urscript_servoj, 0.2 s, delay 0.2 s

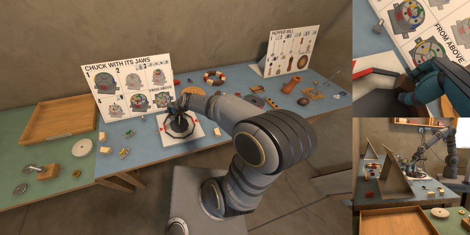R joints -12 5 14 123 24 17 -34, 424 219 891, -1 0 -100, 78 63 0, 25, tips 12 19 105, 18 57 105, 3 57 106. Torso joints 467. Base. Camera 12 165 1430, 59 5 -81, 8 -100 0
servoj([-0.2152, 0.0958, 0.2423, 2.1471, 0.4254, 0.2987, -0.6016])
rq_move(175)
set_thumb([0.012, 0.019, 0.105])
set_index([0.018, 0.057, 0.105])
set_middle([0.003, 0.057, 0.106])
set_torso([0.467])
set_base([0.000, 0.000, 0.0000])

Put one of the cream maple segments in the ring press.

rq_move(110)
set_thumb([0.012, 0.010, 0.105])
set_index([0.018, 0.068, 0.105])
set_middle([0.003, 0.068, 0.106])
